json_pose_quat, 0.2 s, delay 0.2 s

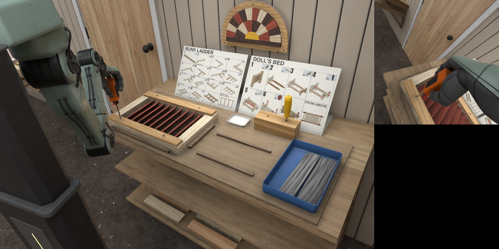R 526 235 1048, 7 -3 -100, 96 29 6, 35, tips 18 30 148, 29 84 150, 6 86 150, -16 77 146. Camera -413 -659 1642, 73 40 -56, 41 -91 -12
{"arm": {"position": [0.526, 0.235, 1.048], "rotation": [0.034, 0.597, 0.801, 0.010], "gripper": 0.035, "thumb": [0.018, 0.030, 0.148], "index": [0.029, 0.084, 0.150], "middle": [0.006, 0.086, 0.150], "ring": [-0.016, 0.077, 0.146]}}

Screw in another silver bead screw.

{"arm": {"position": [0.526, 0.235, 1.039], "rotation": [0.032, 0.597, 0.801, 0.005], "gripper": 0.020, "thumb": [0.024, 0.068, 0.134], "index": [0.027, 0.059, 0.142], "middle": [0.006, 0.069, 0.144], "ring": [-0.016, 0.078, 0.146]}}
